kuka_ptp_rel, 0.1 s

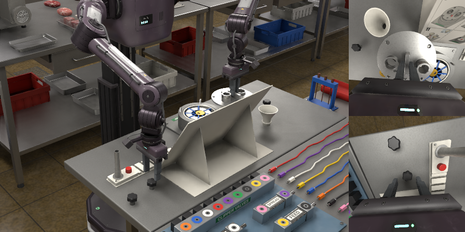R joints 91 40 -123 63 -60 15 30, 573 -361 68, 0 0 -100, -100 6 0, 50. L joints 100 41 -113 108 -72 1 -23, 447 173 149, 1 0 -100, 2 -100 0, 12. Torso joints 838. Base. Camera 1596 -1192 1013, -65 59 -49, 67 75 1

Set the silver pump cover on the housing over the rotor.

L: PTP_REL {A1 0.11, A2 -3.97, A3 0.07, A4 1.18, A5 0.66, A6 0.13, A7 4.71}
L: GRIP(0.0)
